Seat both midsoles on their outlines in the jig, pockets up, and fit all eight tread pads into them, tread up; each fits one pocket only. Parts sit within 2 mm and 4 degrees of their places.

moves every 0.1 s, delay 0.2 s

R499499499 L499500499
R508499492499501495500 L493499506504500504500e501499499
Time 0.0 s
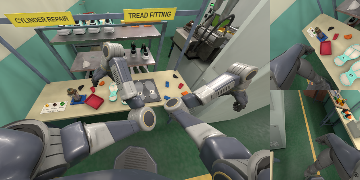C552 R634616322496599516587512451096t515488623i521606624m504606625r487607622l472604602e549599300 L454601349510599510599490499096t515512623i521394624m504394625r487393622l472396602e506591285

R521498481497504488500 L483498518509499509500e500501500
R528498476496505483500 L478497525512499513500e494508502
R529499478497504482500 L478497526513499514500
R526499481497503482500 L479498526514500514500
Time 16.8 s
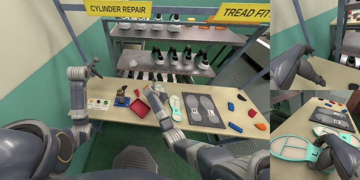C552 R556665363508590543598500481055t515511624i524582626m506580625r490540566l479539560e548624272 L432605376525586545561522424096t515512623i521394624m504394625r487393622l472396602e431625279

Rt501521498i500490499m500494498r500500498l500500498
Rt502532494i499485498m500488496r500500497
Rt502532493i499484498m500485496r500500497l501500497
Rt502533492i498482497m499483495r500500497
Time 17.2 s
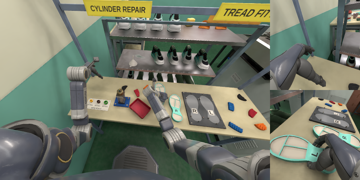C552 R556665363508590543598500481053t515512625i524581626m506578626r490540566l479539559e548624272 L432605376525586545561522424096t515512623i521394624m504394625r487393622l472396602e431625279

Rr500500497l501501497
Rr500500497
Ri499482497r500500497l500500498
Rr500501497l500500498
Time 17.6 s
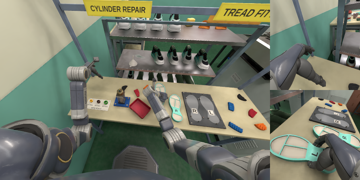C552 R556665363508590543598500481050t515514625i523581625m506578625r490540561l479540555e548624272 L432605376525586545561522424096t515512623i521394624m504394625r487393622l472396602e431625279

R501494499
R501484499r500501498l500501498
R511477495
R529476488
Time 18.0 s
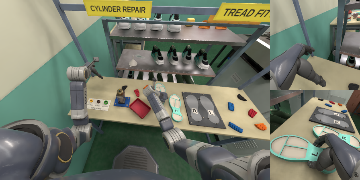C552 R556662363508590543598500481050t515514625i523580625m506578625r491541558l479540553e548624272 L432605376525586545561522424096t515512623i521394624m504394625r487393622l472396602e431625279

R542480483500499500500r499501499l500501499
R547485480
R548489480500499499500
R548491481500499499500r500502499
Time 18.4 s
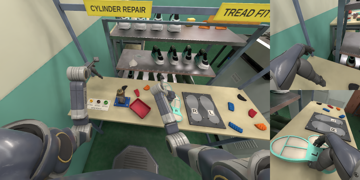C552 R569654358508590543598501482050t515514625i523580625m506578625r490541557l478542552e551627267 L432605376525586545561522424096t515512623i521394624m504394625r487393622l472396602e431625279

R548492481500499500500
R548493480
R548493480
R548494480501499500500
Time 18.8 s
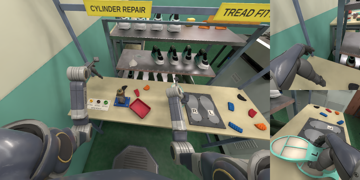C552 R593650348507590543599500483050t515514625i523580625m506578625r490543556l478542551e556630257 L432605376525586545561522424096t515512623i521394624m504394625r487393622l472396602e431625279

R549496480
R549497480500499499500
R548498480
R548499480
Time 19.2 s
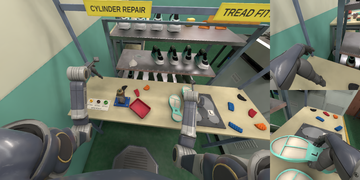C552 R612648341506590543599501485050t515514625i523580625m506578625r490543556l478542551e557631254 L432605376525586545561522424096t515512623i521394624m504394625r487393622l472396602e431625279

R548500481500499500500
R548502481e513498503
R547507480
R545513480
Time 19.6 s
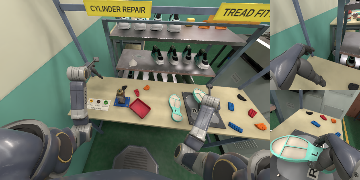C552 R636649332505590543599501486050t515514625i523580625m506578625r490543556l478542551e561630254 L432605376525586545561522424096t515512623i521394624m504394625r487393622l472396602e431625279

R534516485501499500500
R515515493
R502511498500499499500
R498505500
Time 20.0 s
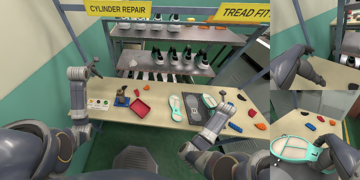C552 R650655326505590543599501487050t515514625i523580625m506578625r490543556l478542551e564629255 L432605376524586545561522424096t515512623i521394624m504394625r487393622l472396602e430625279

hold
hold
hold
hold
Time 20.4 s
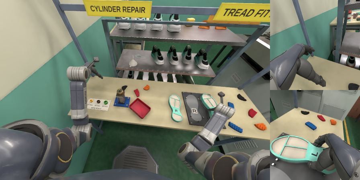C552 R650657326505590543599500488050t515514625i523580625m506578625r490543556l478542551e564630255 L432605376524586545561522424096t515512623i521394624m504394625r487393622l472396602e430625279

hold
R499499499
hold
R499499499
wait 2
R501501499503499500500
R503503499506498500500
R502503499505498500500
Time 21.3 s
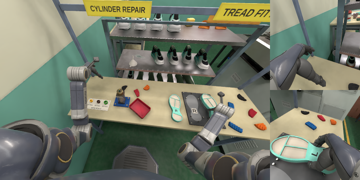C552 R650657326505590544599500488050t515514625i523580625m506578625r490543556l478542551e564630254 L432605376524586545561522424096t515512623i521394624m504394625r487393622l472396602e430625279

hold
hold
hold
R500501499
R500503499
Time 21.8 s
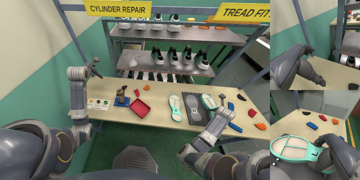C552 R650658326504587548600501490050t515514625i523580625m506578625r490543556l478542551e563630253 L432605376524586545561522424096t515512623i521394624m504394625r487393622l472396602e430625279

R500506498
R500507498
R500506499
R500504500
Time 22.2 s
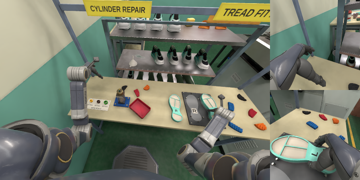C552 R650661326504588548600501490050t515514625i523580625m506578625r490543556l478542551e563630253 L432605376524586545561522424096t515512623i521394624m504394625r487393622l472396602e430625279

R499502499
R499500499
hold
hold
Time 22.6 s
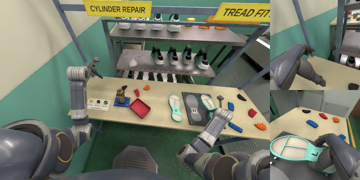C552 R650662326504587548600501490050t515514625i523580625m506578625r490543556l478542551e563630252 L432605376524586545561522424096t515512623i521394624m504394625r487393622l472396602e430625279

Rt501517497i500491499m500492498
Rt499500500i500499500m500499500
R500498499t500499500i500502500m500501500
R500497499t500498500i500503500m500503500
R500491499t500498500i500504500m500504500
R499483499t501492500i500507500m500508500r500499502l500499501
R499479499t501494500i500505500r500496503l500500503
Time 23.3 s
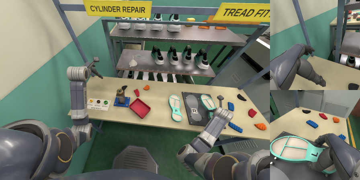C552 R651661326504587548600501490056t514511625i523583625m506580625r490543556l478542551e563630253 L432605376524586545561522424096t515512623i521394624m504394625r487393622l472396602e430625279

R500480499t500497500i500501500m500504500r500499505l500499503
R500488499t500501500r500499504l501497504
Rr500501505l501498505
R500499499
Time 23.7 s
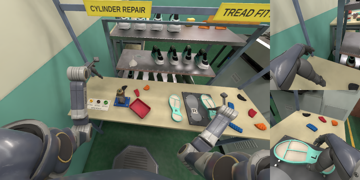C552 R651653326504587548600501490068t515505625i523588625m506587625r490541560l478541554e564630254 L432605376524586545561522424096t515512623i521394624m504394625r487393622l472396602e430625279

Rr500500503
R496498499t500498500i501503500m500503500l500500502
R480491500499500500500r500499501
R462485501498500500500t500498500r500499501
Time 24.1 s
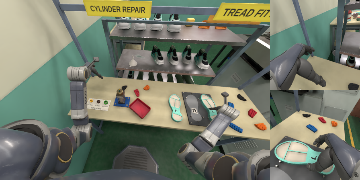C552 R651653326504587548600501490066t515506625i523587625m506587625r490541564l479539558e564630254 L432605376524586545561522424096t515512623i521394624m504394625r487393622l472396602e430625279

R453487501
R450493501498500500500r500500501
R449497501498501501500
R450499502
